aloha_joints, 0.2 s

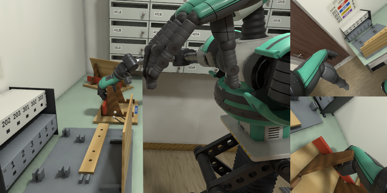R joints 75 66 -70 113 41 -71 33, 565 -303 81, 5 -37 -93, 98 19 -2, 4, tips 14 36 124, 19 55 125, 3 54 125, -13 52 122, -28 52 110. L joints 104 108 -41 135 108 -94 32, 315 345 355, -1 0 -100, -100 -1 1, 96, tips 15 12 123, 21 -106 124, 4 -106 125, -13 -107 122, -28 -104 102. Torso joints 179. Base. Camera 382 631 423, 0 -95 -32, -100 -2 5
[1.812, 1.893, -0.712, 2.348, 1.890, -1.637, 0.554, 1.00, 0.015, 0.012, 0.123, 0.021, -0.106, 0.124, 0.004, -0.106, 0.125, -0.013, -0.107, 0.122, -0.028, -0.104, 0.102, 1.309, 1.152, -1.214, 1.970, 0.719, -1.242, 0.573, 0.04, 0.014, 0.036, 0.124, 0.019, 0.055, 0.125, 0.003, 0.054, 0.125, -0.013, 0.052, 0.122, -0.028, 0.052, 0.110, 0.179, 0.000, 0.000, 0.000]

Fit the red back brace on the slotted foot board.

[1.809, 1.886, -0.708, 2.347, 1.887, -1.641, 0.558, 1.00, 0.015, 0.012, 0.123, 0.021, -0.106, 0.124, 0.004, -0.106, 0.125, -0.013, -0.107, 0.122, -0.028, -0.104, 0.102, 1.287, 1.164, -1.228, 1.986, 0.658, -1.220, 0.603, 0.00, 0.019, 0.072, 0.105, 0.020, 0.035, 0.116, 0.004, 0.047, 0.122, -0.011, 0.044, 0.118, -0.028, 0.053, 0.110, 0.179, 0.000, 0.000, 0.000]
